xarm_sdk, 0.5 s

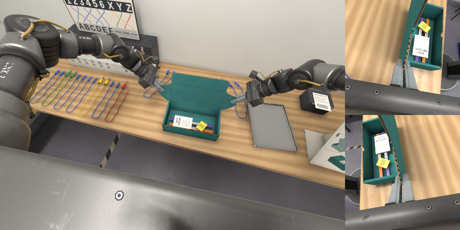R 603 -188 170, 1 64 -76, 100 -1 0, 2. L 609 166 171, -1 -64 -77, -100 1 0, 2. Base. Camera 118 13 742, 52 10 -85, 20 -98 0
right.set_servo_cartesian([603.5, -188.2, 170.2, -179.9, -40.1, 89.2])
right.set_gripper_position(16)
left.set_servo_cartesian([609.2, 166.5, 171.1, 179.9, -40.0, -90.7])
left.set_gripper_position(16)
base.move(0.0, 0.0, 0.0)

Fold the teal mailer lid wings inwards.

right.set_servo_cartesian([596.2, -186.9, 171.6, -180.0, -40.0, 81.0])
right.set_gripper_position(0)
left.set_servo_cartesian([601.8, 166.3, 170.6, 179.9, -40.0, -82.5])
left.set_gripper_position(0)
base.move(-0.1, 0.0, 0.0)
